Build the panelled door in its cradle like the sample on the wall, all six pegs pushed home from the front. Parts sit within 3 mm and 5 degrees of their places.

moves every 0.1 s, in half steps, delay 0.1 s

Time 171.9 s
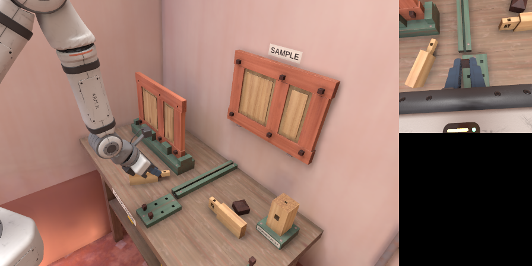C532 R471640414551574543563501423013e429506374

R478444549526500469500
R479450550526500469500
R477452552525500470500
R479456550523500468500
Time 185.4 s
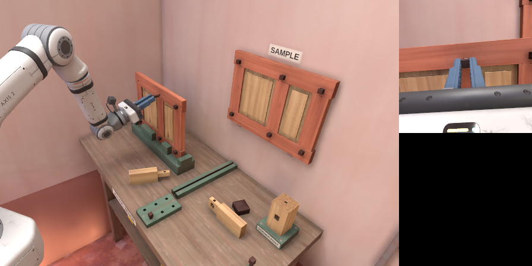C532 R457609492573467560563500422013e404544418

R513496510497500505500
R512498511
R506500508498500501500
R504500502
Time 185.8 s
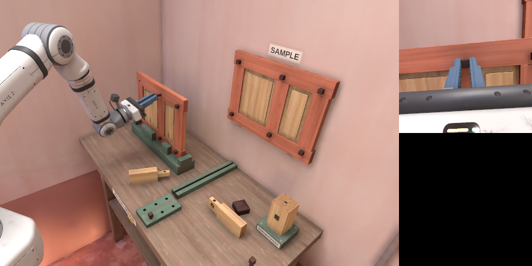C532 R459608494574470560563500422013e405543418

R507500499
R510500503
R509500505
hold
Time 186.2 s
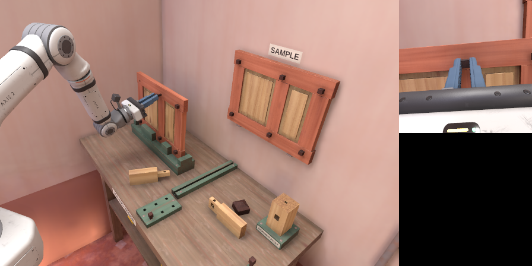C532 R460608494574470560563500423013e406544418

hold
R504500502
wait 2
R509500505
R515500509
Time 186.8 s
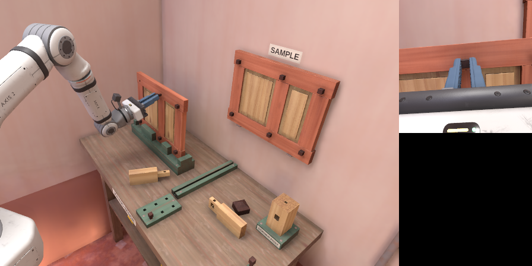C532 R461608494574470560563500422013e406544418

R519500511
R519500511
R519500511
R517500509
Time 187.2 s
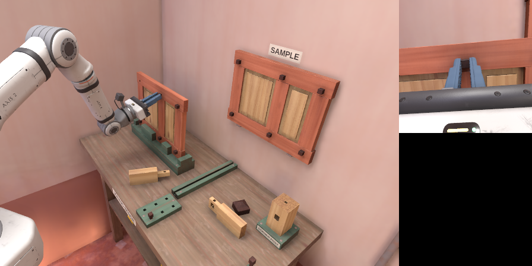C532 R463609496574470560563500422013e408545418

R515500506
hold
hold
R502500499
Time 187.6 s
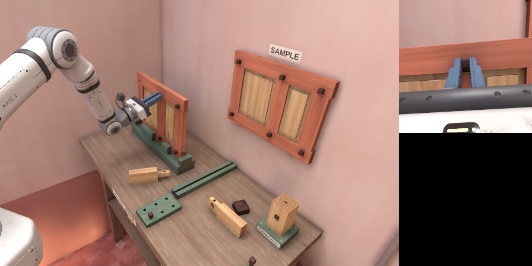C532 R464609497574470560563500423013e408546418

R491500492500502503510
R491500492498502501508
hold
R499500498500500500500
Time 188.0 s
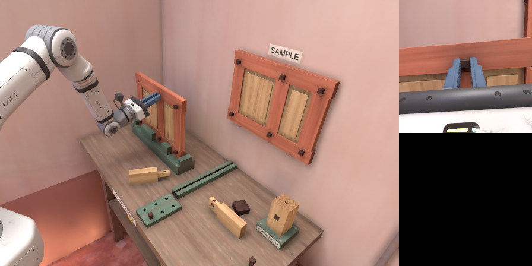C532 R462609496574470560562500422020e407545418

R499500498
R491498492
R481498482
R466504463495500507500
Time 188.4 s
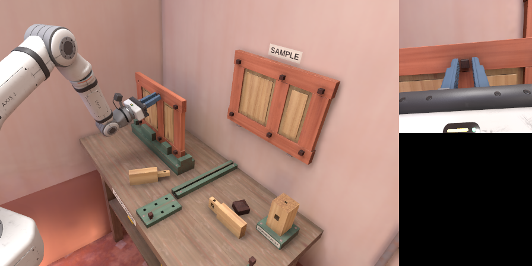C532 R462609495574470560563500422021e407544418

R455510444490498513500
R453510422483498521500
R462516408478498527509
R471518400475498530500
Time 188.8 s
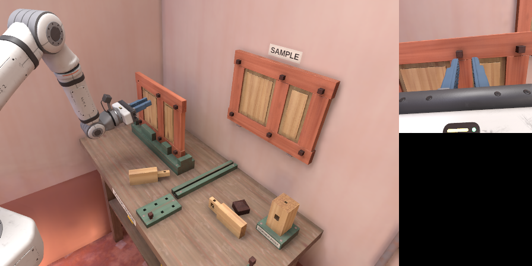C532 R453611482576484563564500423021e402536415

R480520395475500530500
R492520397475500530500
R500522400475500533500
R509524406475500533500
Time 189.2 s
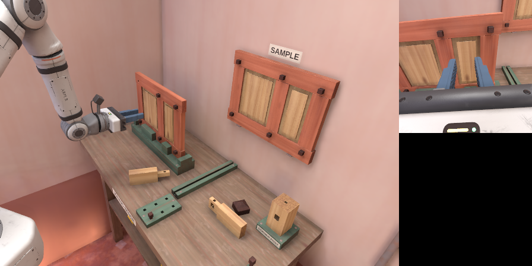C532 R449615461576511564564500424030e400520405

R516526411475500533500
R521530411475500530500
R524532412475500530500
R525536413475502530500
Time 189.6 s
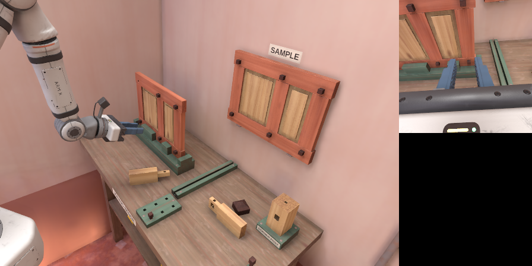C532 R452620445571535561565501424030e404508392

R527538415474502531500
R528540416474500531500
R528544416475500533500
R529552418475502530500
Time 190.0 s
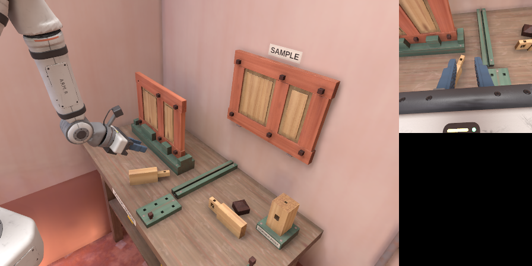C532 R458629426560562551564501423030e412502380

R527558422475502530500
R525568426474500531500
R524576427474500531500
R523586433474502528500
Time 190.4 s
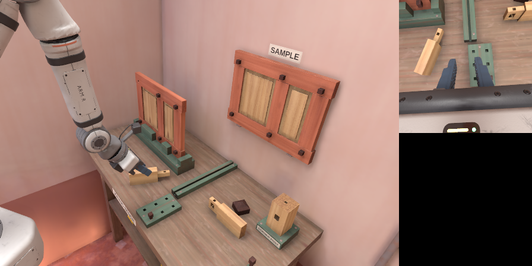C532 R463641410544582538563502423030e422502373

R520592438476502527500
R514590448479502525500
R509580457483502521500
R504558473490500513500
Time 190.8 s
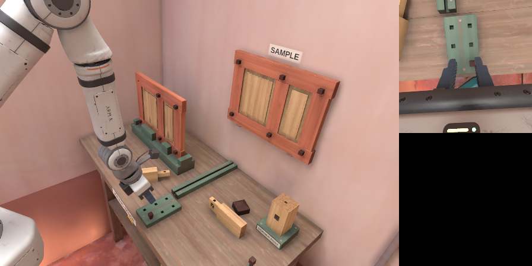C532 R467659398528593523562501422030e437512374

R503536488
R501516494498500501500
hold
hold
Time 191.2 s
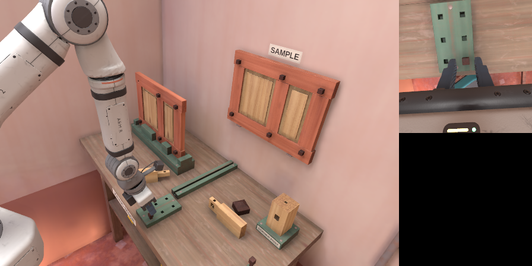C532 R467666395524595520562501422030e444519375

hold
hold
R500508500
R500516500
R501526502
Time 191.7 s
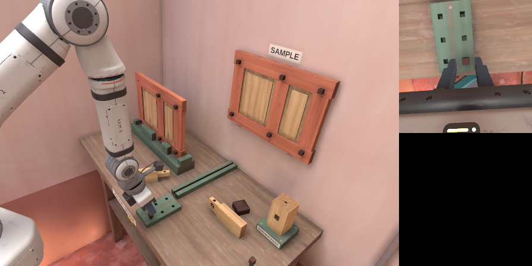C532 R467667395524595520562501422030e444519376

R501532502
R500528500
R499520498
R500510500
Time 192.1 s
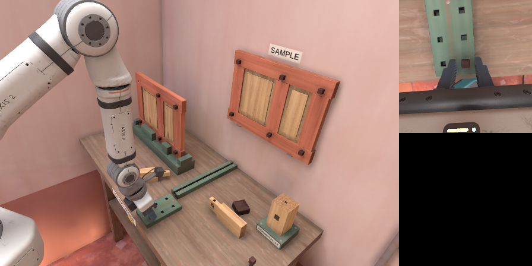C532 R467672395524595520562501422030e447524378

hold
R500500500
R500498500499498498470
hold
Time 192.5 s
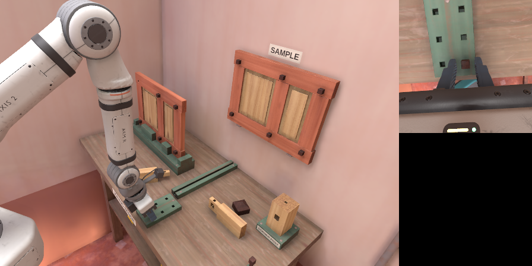C532 R467674395524595520562501422030e448526379

R500500500500500500500
hold
hold
hold
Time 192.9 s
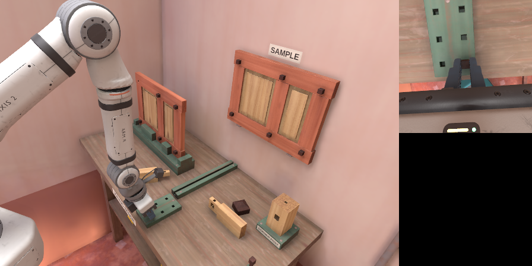C532 R467674395524595520563501422013e447525379

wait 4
R500502500
hold
hold
R500492500
R498478501
R493464516503500498500
R485456535507500492500
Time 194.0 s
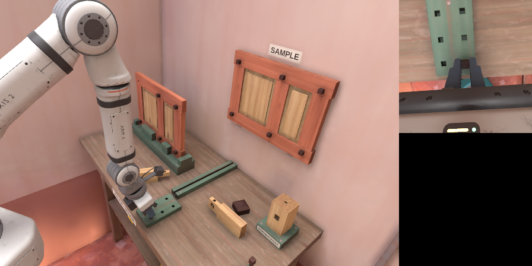C532 R467671396524595520563500422013e446524378

R472452564510498487500
R460448581515498483500
R450448588518498481500
R448446588520498477500
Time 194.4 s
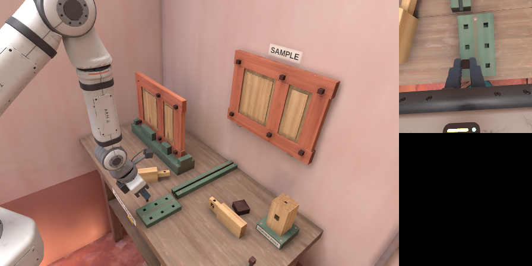C532 R461661409533590528563501422013e435517382

R443444586520498477500
R441442583521498475500
R440440582523500474500
R440442582523500474500
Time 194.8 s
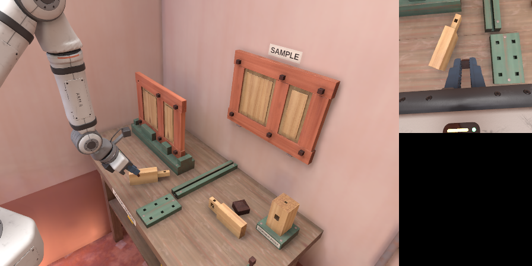C532 R449650426547579540564501423013e418512390

R439442584522498473500
R442442585523498471500
R445446588523498471500
R446450592523498471500
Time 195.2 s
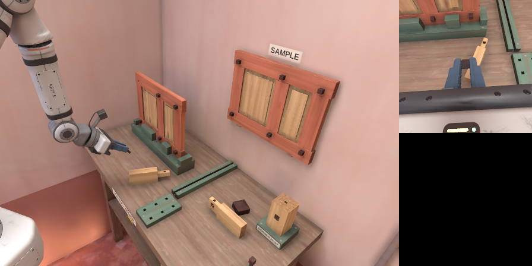C532 R439639441559563550564500424013e400511396

R449454597523498471500
R449458597524500473500
R453460599524500473500
R455460600523500471500
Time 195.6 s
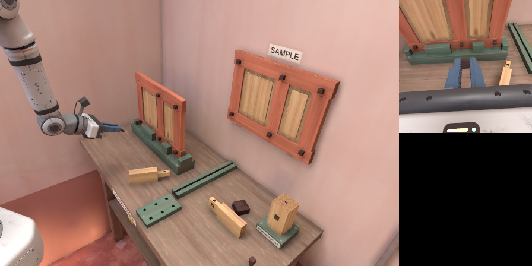C532 R427629463570539560565500424013e386515403

R459458602525498470500
R463460604525498470500
R470462606525500470500
R478464607525500470500
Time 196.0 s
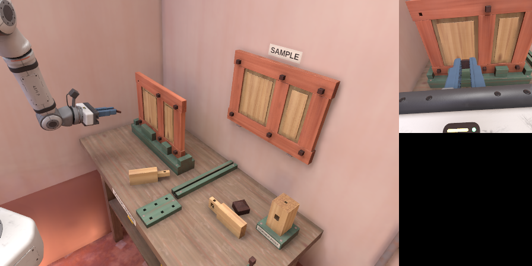C532 R419620484575513564565499424013e377525411

R487466608524500473500
R498470609523500474500
R511474609521502475500
R521476606520502477500
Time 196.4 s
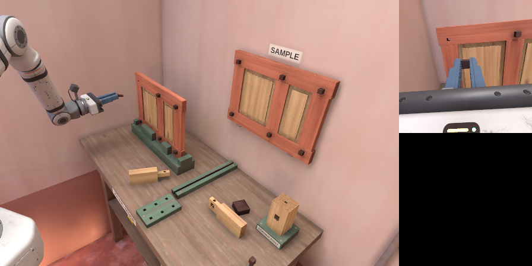C532 R416614506577488563564500423013e375540419

R531478596518500481500
R537480578513500484500
R532486553508500488500
R525490531
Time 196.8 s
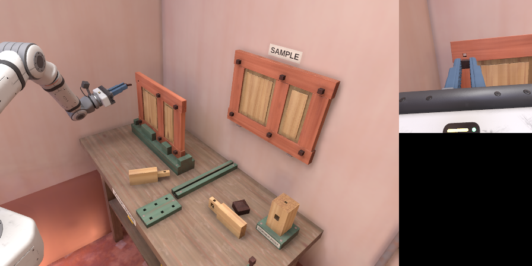C532 R422610524575471559562501422013e379558425

R514496514
R507498505500500500500
hold
hold
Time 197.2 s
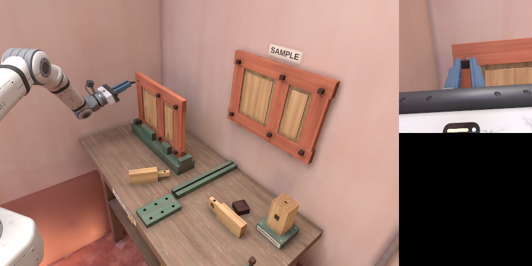C532 R425609527574469559562500422013e382562426

R508498504502498499500
R516496507502496499500
R519498511
R513498510
